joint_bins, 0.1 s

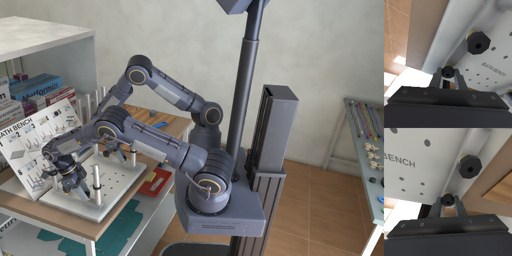R joints -21 62 -40 90 13 59 -17, 428 -230 785, -40 -3 -92, 8 -100 0, 30. L joints -16 75 -6 55 -5 77 24, 524 33 784, -40 -3 -92, 8 -100 0, 30. Torso joints 503. Base. Camera 188 979 1618, -5 -88 -47, -100 1 8

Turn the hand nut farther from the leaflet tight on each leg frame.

134 124 126 132 145 126 151 58 122 130 130 129 112 128 97 58 128 128 128 128
